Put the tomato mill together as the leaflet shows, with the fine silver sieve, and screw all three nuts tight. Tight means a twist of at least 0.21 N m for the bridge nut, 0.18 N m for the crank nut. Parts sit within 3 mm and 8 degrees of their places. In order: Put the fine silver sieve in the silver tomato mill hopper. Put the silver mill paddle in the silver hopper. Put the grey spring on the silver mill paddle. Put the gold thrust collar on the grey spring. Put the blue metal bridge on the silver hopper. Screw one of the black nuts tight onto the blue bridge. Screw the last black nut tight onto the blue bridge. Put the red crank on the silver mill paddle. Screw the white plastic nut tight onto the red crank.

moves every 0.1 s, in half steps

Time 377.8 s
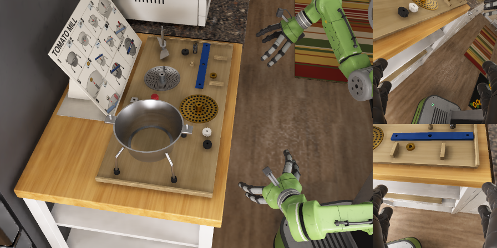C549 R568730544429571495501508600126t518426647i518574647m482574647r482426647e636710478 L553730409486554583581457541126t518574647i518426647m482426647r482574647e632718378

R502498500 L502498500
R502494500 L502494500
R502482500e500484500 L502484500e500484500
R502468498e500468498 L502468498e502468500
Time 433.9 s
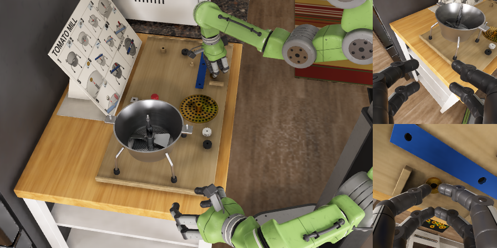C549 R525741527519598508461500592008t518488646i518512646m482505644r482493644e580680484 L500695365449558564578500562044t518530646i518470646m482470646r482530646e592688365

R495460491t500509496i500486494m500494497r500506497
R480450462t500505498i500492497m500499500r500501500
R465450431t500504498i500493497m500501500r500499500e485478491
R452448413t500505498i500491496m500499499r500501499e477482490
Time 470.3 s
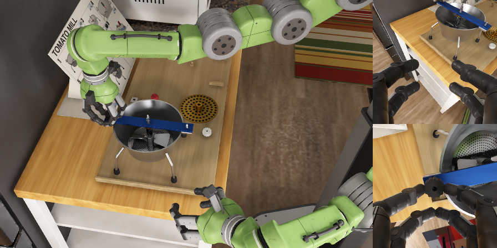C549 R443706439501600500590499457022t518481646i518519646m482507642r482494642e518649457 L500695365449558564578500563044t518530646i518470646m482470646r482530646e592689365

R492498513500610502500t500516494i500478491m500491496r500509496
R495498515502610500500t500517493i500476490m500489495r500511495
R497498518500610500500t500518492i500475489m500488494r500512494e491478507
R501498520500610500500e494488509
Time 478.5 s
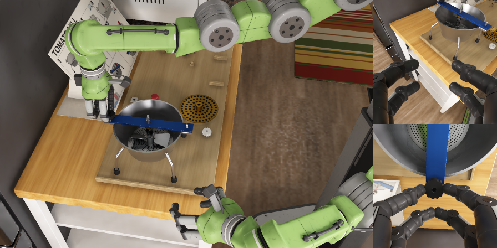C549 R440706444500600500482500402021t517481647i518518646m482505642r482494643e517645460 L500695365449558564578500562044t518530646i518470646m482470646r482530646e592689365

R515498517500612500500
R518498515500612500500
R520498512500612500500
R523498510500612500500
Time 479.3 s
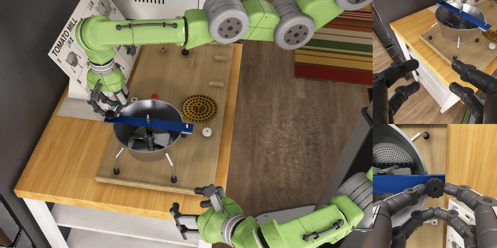C549 R446706448500600500403500524021t518482647i518519647m482505642r482494643e523640462 L500695365449558564578500562044t518530646i518470646m482470646r482530646e592689365

R520498491500610500500i499472488
R518498489500610498500i499472488
R515498486500610498500i499472488
R513500486500608500500i499472488
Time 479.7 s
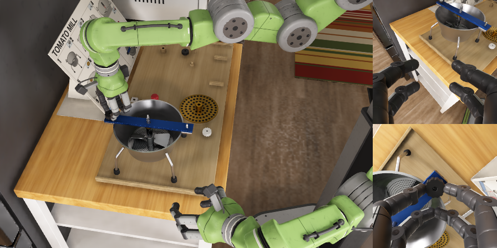C549 R449706446501600500450500587021t519482647i518519647m482505642r482494643e525640462 L500695365449558564578500562044t518530646i518470646m482470646r482530646e592689365

R508498487500594500500i499472488
R506498491500574500500t500514494i499479491m500489494r500512494
R505498495500550500500t500505498i500492498m500496498r500504498
R504498499500530500500t500499500i500501500m500501500r500499500
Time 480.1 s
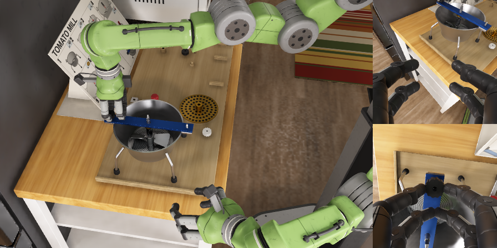C549 R450706443500600500501500600022t519482647i518519647m482505642r482494643e525641461 L500695365449558564578500563044t518530646i518470646m482470646r482530646e592689365

R504498499500514500500t500499500m500501500r500499500
R504498501t500499500i500502500m500501500r500498500
R503500505500486500500t500499500i500502500m500502500r500498500
R503500509500464500500t500495500i500505500m500508501r500492501
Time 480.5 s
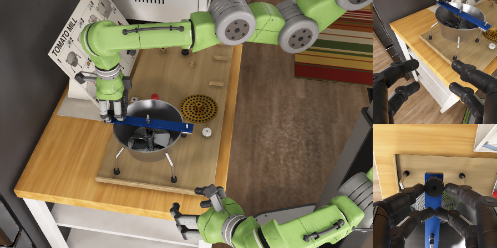C549 R450706443501600500507500600027t519479647i518522647m482507643r482491643e525641460 L500695365449558564578500562044t518530646i518470646m482470646r482530646e592689365

R502498513500432500500t500492499i500506499m500515502r500487502
R499498516498404500500t500495500i500503500m500515503r500487503
R495498515498388500500t500499500i500501500m500511503r500490503
R493500515500386500500t500502500
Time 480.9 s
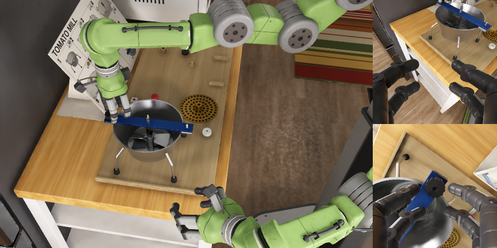C549 R449706446501600500446501584038t519472647i518526647m482523646r482478646e524644462 L500695365449558564578500562044t518530646i518470646m482470646r482530646e592689365

R490498512500386502500m500503501
R488498510500388500500r500498500
R486498508500386500500
R487498504500386500500m500501500
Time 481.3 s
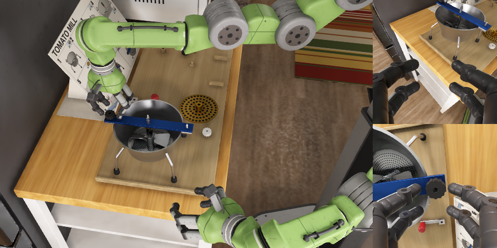C549 R446706448501600501401501516036t519474647i518526647m482525647r482474647e522646462 L500695365449558564578500563044t518530646i518470646m482470646r482530646e592689365

R488498500500386500500
R489498496498386500500
R489498492498386500500
R492498490500386502500
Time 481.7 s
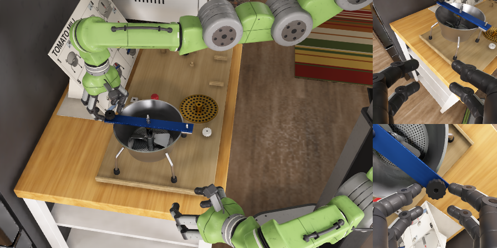C549 R442706447501600500422501437036t519474647i518526647m482526647r482474647e518646461 L500695365449558564578500563044t518530646i518470646m482470646r482530646e592689365

R494498487500386502500
R496500485500386500500
R501498484500386500500
R505498485500386502500
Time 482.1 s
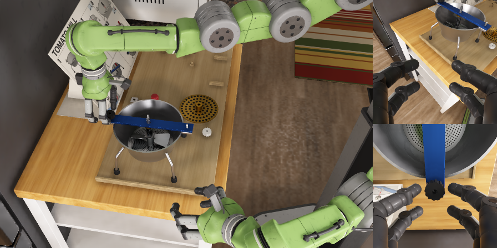C549 R441706444500600501495501400036t519474647i518526647m482526647r482474647e517646460 L500695365449558564578500563044t518530646i518470646m482470646r482530646e592689365

R509498485498386502500
R511498486500386500500
R515498486500386500500
R516498489500388500500
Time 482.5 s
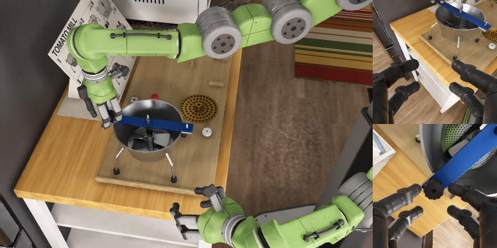C549 R442706440499600500571501429036t519474647i518526647m482526647r482474647e518650458 L500695365449558564578500562044t518530646i518470646m482470646r482530646e592689365

R519500493500388500500
R521498498500386500500
R520498499500386500500
R520498501500392500500
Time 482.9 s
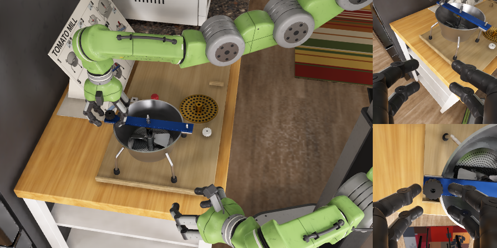C549 R445706439499600500600501505036t519474647i518526647m482526647r482474647e520655458 L500695365449558564578500562044t518530646i518470646m482470646r482530646e592689365

R517498505500410500500
R513498504498432500500t500503500i500496500m500497500r500503500
R510498504500460498500t500508500i500491500m500491500r500509500
R505498505500478498500t500512500i500488500m500488500r500512500
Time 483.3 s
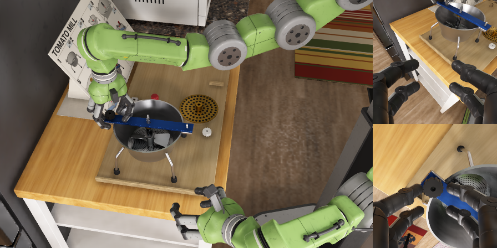C549 R448706440500600500584500554029t519477647i518523647m482523647r482477647e522659458 L500695365449558564578500562044t518530646i518470646m482470646r482530646e592689365

R504498503t500503499i500495498m500496498r500505498
R506500503500498500500t500507496i500490495m500491495r500509495
Rt500513494i500480491m500484492r500516492
Rt500517492i500477489m500481491r500519491
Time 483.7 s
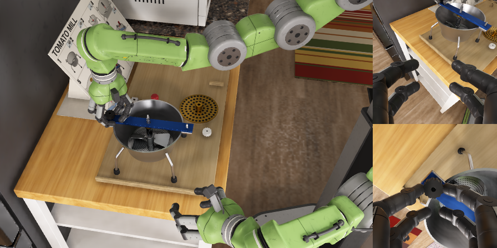C549 R448706440500600500582500558022t519479646i518518646m482510642r482490642e522659458 L500695365449558564578500562044t518530646i518470646m482470646r482530646e592689365

Rt500517493i500479490m500487494r500513494
Rt500520493i500476490m500489496r500511496
R504496501500504500500
R500496500500524500500
